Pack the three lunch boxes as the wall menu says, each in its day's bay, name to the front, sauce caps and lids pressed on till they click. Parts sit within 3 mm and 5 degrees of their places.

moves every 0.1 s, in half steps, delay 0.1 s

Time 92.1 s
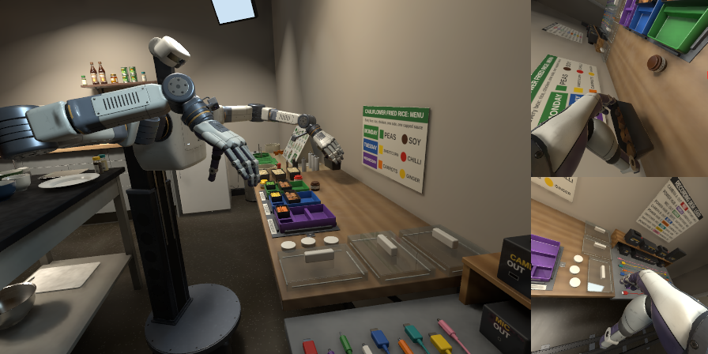C516 R480540407500600500592500460096t515488623i521606624m504606625r487607622l472604602e378506394 L574571570550587506486501599096t516514622i521389622m504391624r487397622l472398604e488514643

L454500398
L454498398500502500500e532496461
L454500398e535494456
Re500500500 L457500397t498490502
L456500399
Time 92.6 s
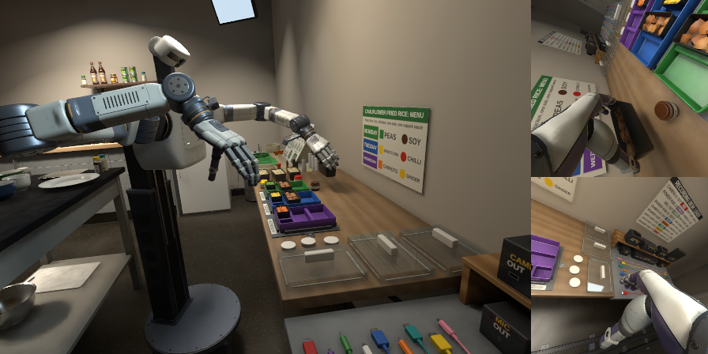C516 R480540407500600500592500460096t515488623i521606624m504606625r487607622l472604602e378505394 L562571542550587505487501599096t516514622i521389622m504391624r487397622l472398604e496513634

L455496396499502502500
L453500399
L454500398
L456500399
L455500396
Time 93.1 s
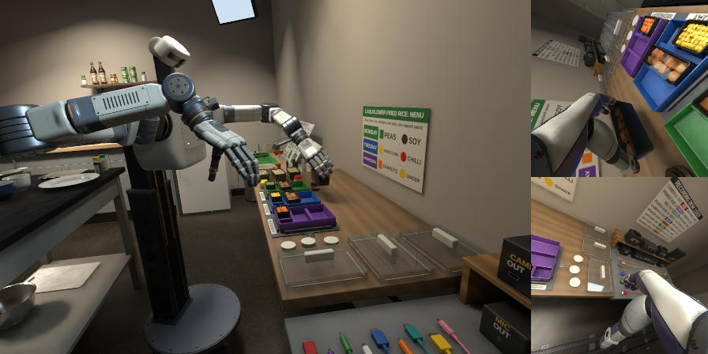C516 R480540407500600500592500460096t515488623i521606624m504606625r487607622l472604602e377505394 L549571515549587505488501599096t515514622i521389622m504391624r487397622l472398604e506515616

L456498399498502499500
L456498399e519504409
L454498398500502500500
L454500398
L454502398
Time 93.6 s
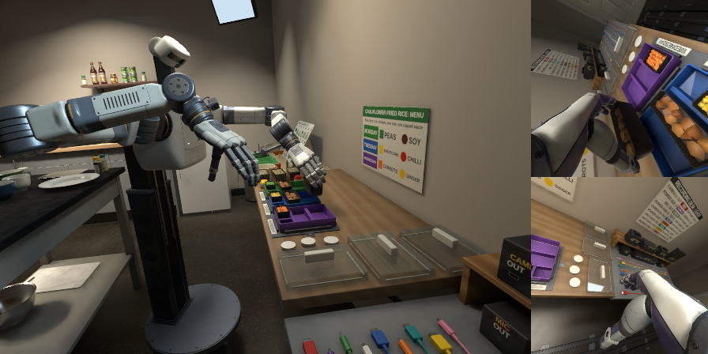C516 R480540407500600500592500460096t515488623i521606624m504606625r487607622l472604602e378505394 L537571488549587504489502599096t515514622i521389622m504391624r487397622l472398604e511518592

L456506402
L458510406
L466516423e487510423
L476522447
L488520475
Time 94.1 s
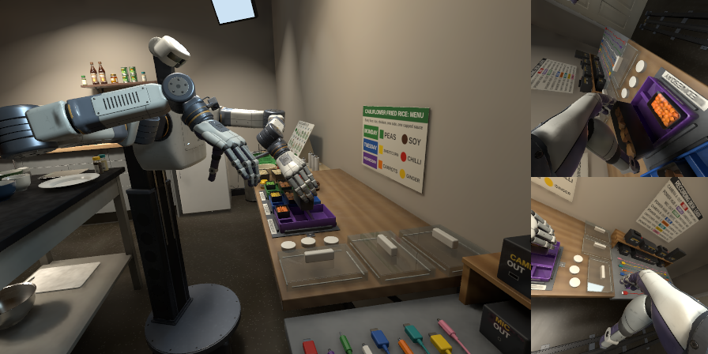C516 R480540406500600500592500460096t515488623i521606624m504606625r487607622l472604602e378505394 L526573463549587504489501599096t515514622i521389622m504391624r487397622l472398604e509521567

L496512492
hold
hold
hold
L497514501499502502500
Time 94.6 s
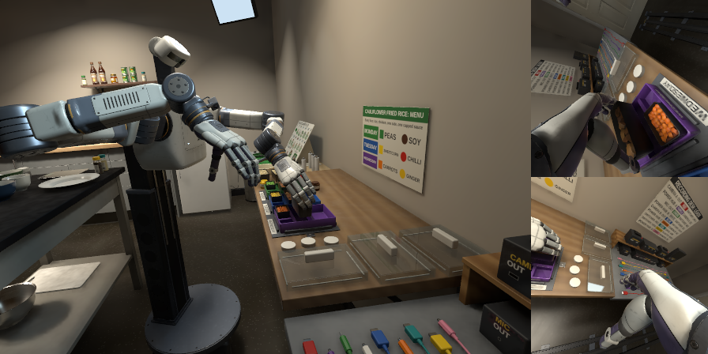C516 R480540407500600500592500460096t515488623i521606624m504606625r487607622l472604602e377505394 L524576460549587504489502599096t515514622i521389622m504391624r487397622l472398604e508523564

L497530501501502503500
L499538502
L499536502t498491502i500513504m500508501
L500528500
L498516499
